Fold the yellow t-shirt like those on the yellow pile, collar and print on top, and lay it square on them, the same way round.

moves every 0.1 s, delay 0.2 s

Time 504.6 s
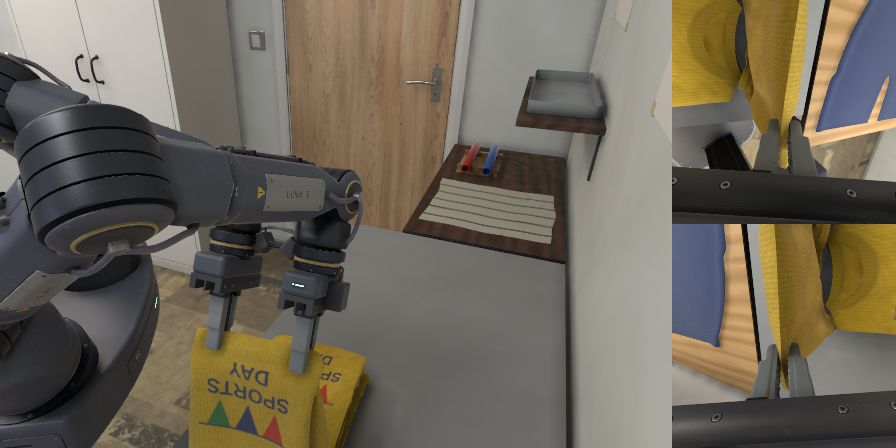C529 R488616365483586452529551581007e457535333 L458616375483586453470450419007e398532393

R508514524 L508514524498500501500e523507503
R508515524498500500500 L508515524498500501500e524507504
R507516524498500500500 L507516525
R507516525 L508517526498500500500
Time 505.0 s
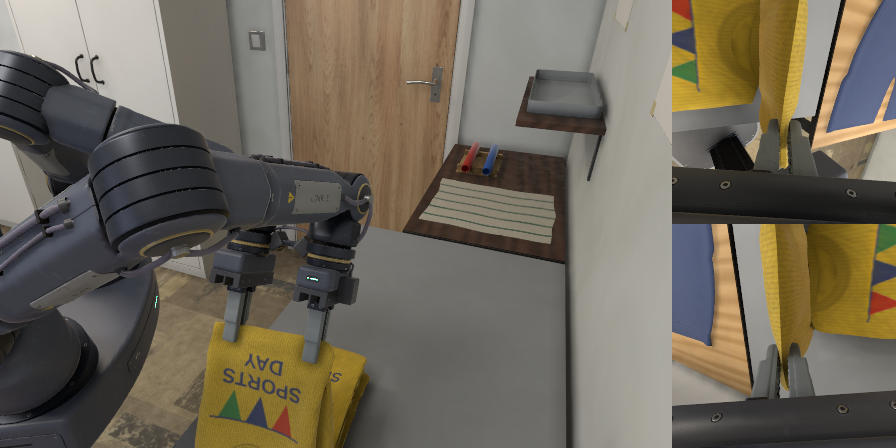C529 R491621373482585451529552580007e465542342 L461621384482585450471447420007e406534394

R508517525498500501500 L508517525498500500500
R508518524 L508518524498500501500
R508519524498499500500 L508519524
R507518523 L507518523499500500500
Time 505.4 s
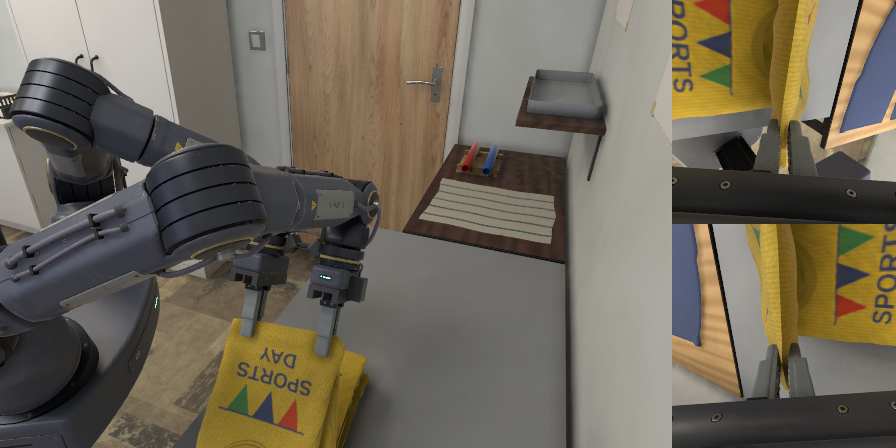C529 R495629384481583448529555578007e470550354 L465629394482583448472445422007e418538398

R506518522499500500500 L506518522499500500500e525514508
R506518521498500501500 L506518522498500501500e525516508
R507517519 L507517520
R506516519499500500500 L506516519499500500500
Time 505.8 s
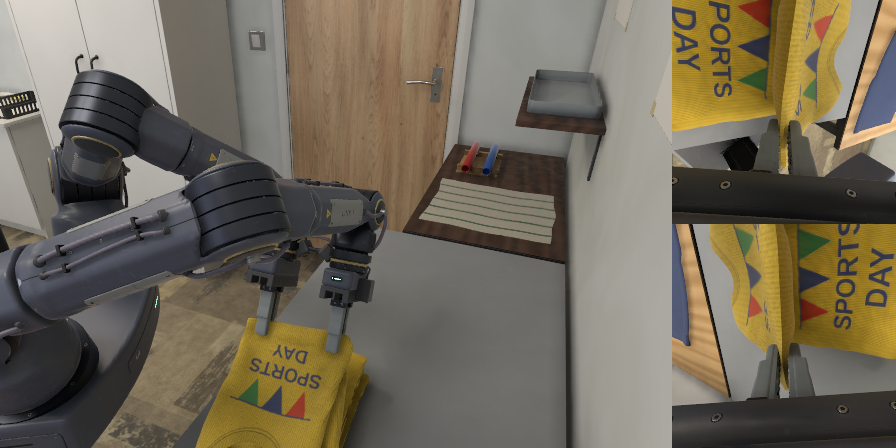C529 R498638395480582446528558577007e473559365 L469638405480582446472443423007e428543401

R505515517499500500500 L505515517499500500500
R504514515 L504514515499499500500
R504513514499499500500 L504513514499499500500
R504511512 L503511512499500500500
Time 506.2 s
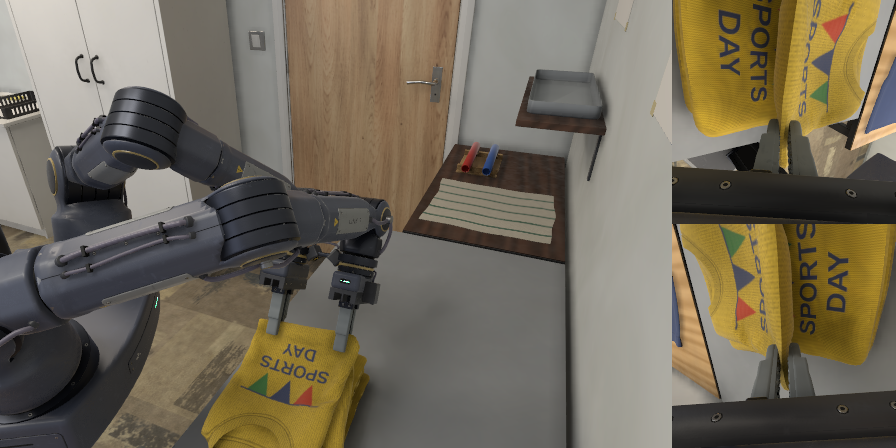C529 R501644401480581445528559576007e474567374 L471644412480581445472441424007e437548406

R503509510499500500500 L503509510
R502507507 L502507508
R501505505 L501505506499500501500
R500502503
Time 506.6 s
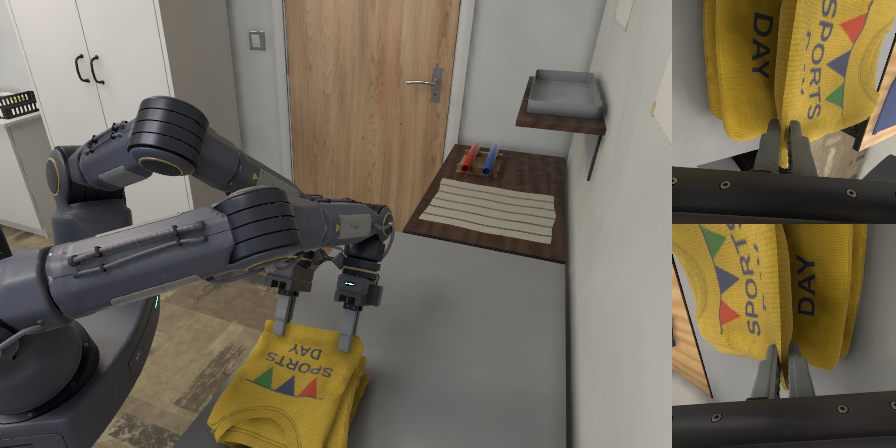C529 R503650407480580443527560575007e473572380 L473650417480580444472440425007e441551409

L500500501500500500500
R499499500
hold
hold
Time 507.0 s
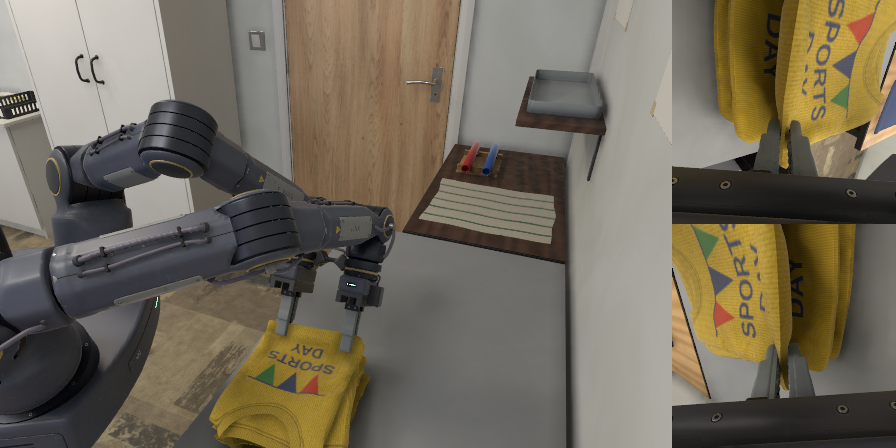C529 R503650407480580443527560575007e473573381 L473650418479580443473440425007e442552410

hold
hold
R499499499 L499499499
hold
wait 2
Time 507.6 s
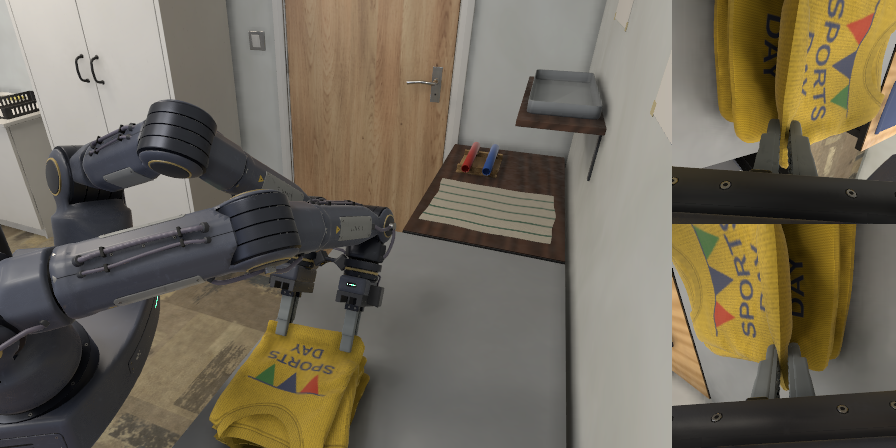C529 R503650407480580444527560575007e473573381 L473650418479580443473440425007e442552410

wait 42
R501501501499500501500 L501501501499500500500
R502502503498500501500 L502503503498500501500
R503504506497500501500 L503504506498500501500
R502504507 L502505507498500501500
R501505506498499500500 L501505507498500500500
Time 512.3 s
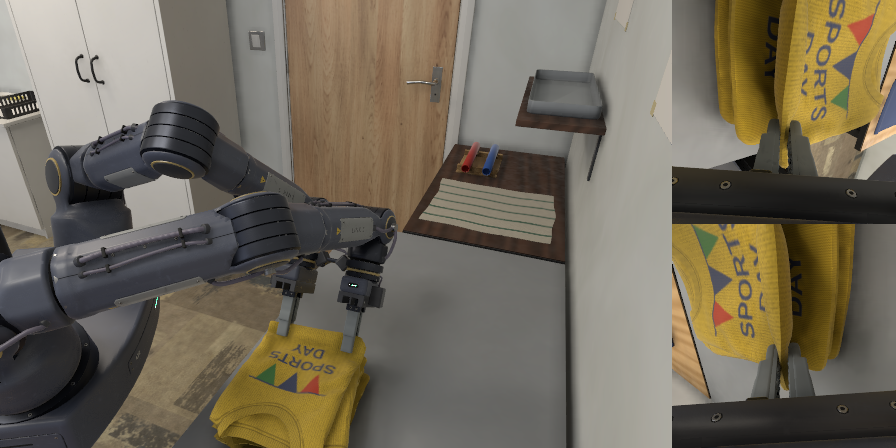C529 R504651408479579442527562574007e472576385 L474651419479579442473438426007e444554412

R501505505498499500500 L501505506498499500500
R500503504 L501503504
R500501502
R500501501500500500500
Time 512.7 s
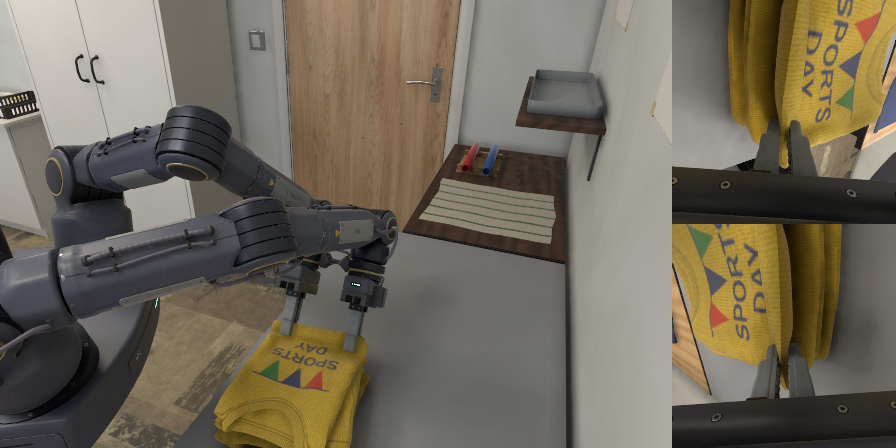C529 R505653411479577439526564572007e471580390 L475654422479577440474436428007e447556415

L499500500500500500500
hold
R499500500
hold
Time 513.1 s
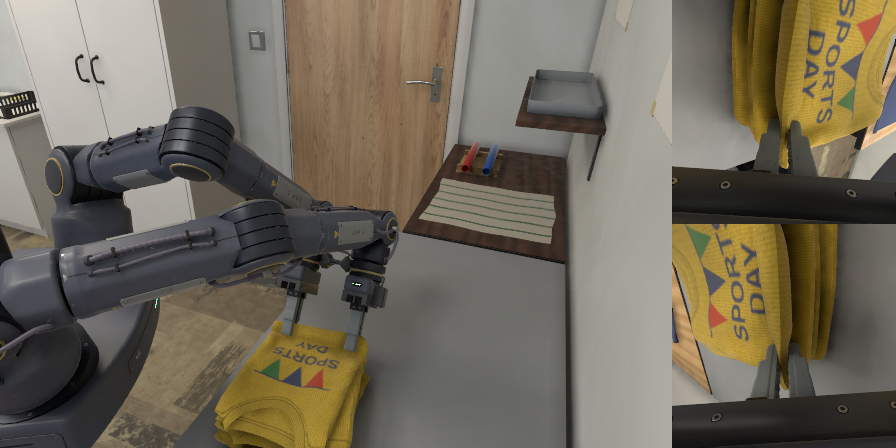C529 R505654411478576439526565572008e470581391 L475654422479577439474436428007e448556415

hold
R499499500501500500509 L499499500500500500510
R499498500501500500520 L499498500500500500521
R499498500 L499497500
R499498500 L499497500
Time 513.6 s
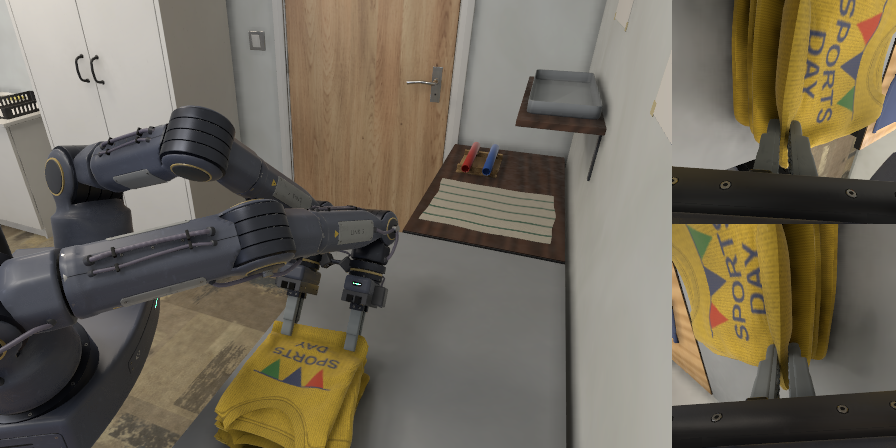C529 R505653411478576439526565572007e471581390 L475653422478576439474436428014e448556415

R499497500 L500497500
R500497501 L500497501
R500496504501500499500 L500497504501500500500e500502499
R501495507502500499500 L501495507502500499500e499501498
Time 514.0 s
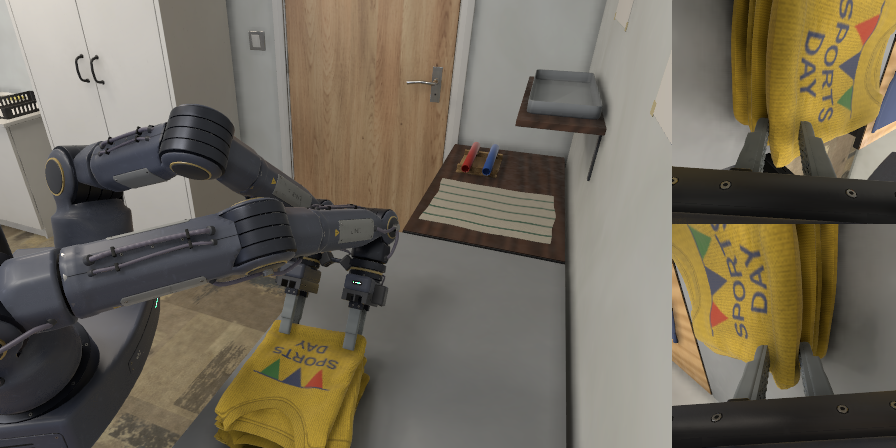C529 R505652411478577440526564572027e471580390 L475652422479577439474436428028e447555415

R502493510503500499500 L503493509503500499500
R503491511504500499500 L504491512504500498500
R504488513506500498500 L505488514506500497500
R505485514508500497500 L504486515508500497500
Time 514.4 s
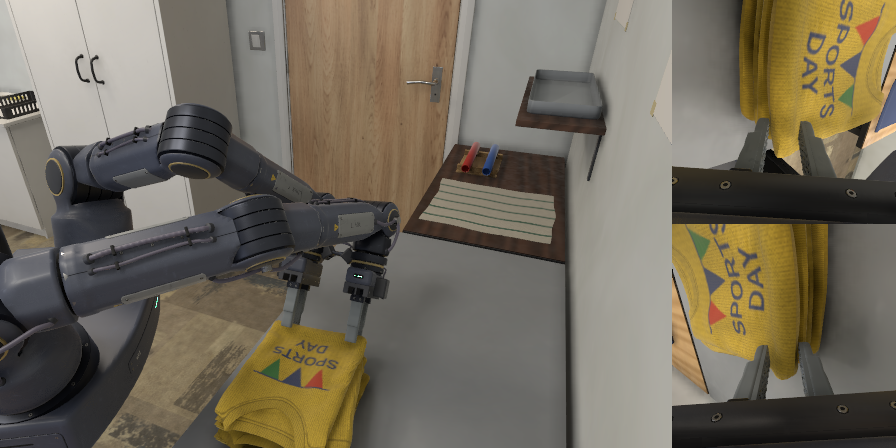C529 R506650415479579443527561575027e470579392 L477650426480579443473439425028e447554415

R504483514510500496500 L504483514510500497500
R503481512511500495500 L504481512511500496500
R503478509512500495500e505478479 L503479509512500495500
R502478506512500496500e504479474 L501478506512500495500
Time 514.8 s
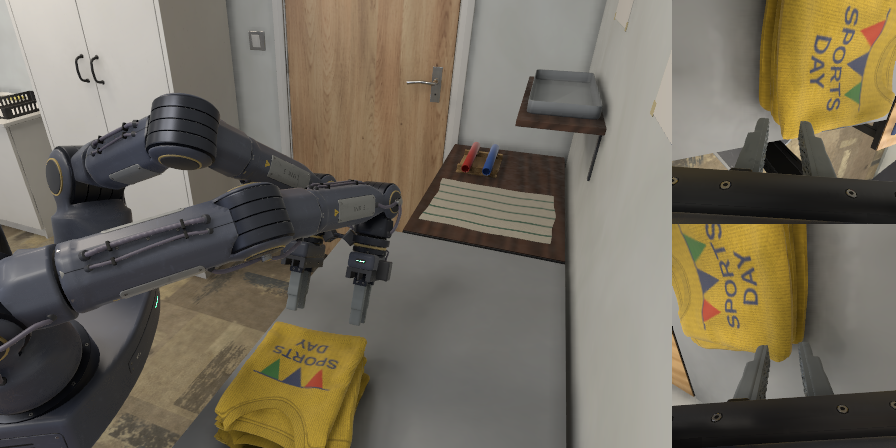C529 R509643421484588455530548582027e470572389 L479643432484588454471452418028e442549412

R500480503511500496500e503479474 L500480503511500496500
R499485500509500497500e502484477 L499485501509500497500
R499491500506500498500 L499491500506501498500
hold
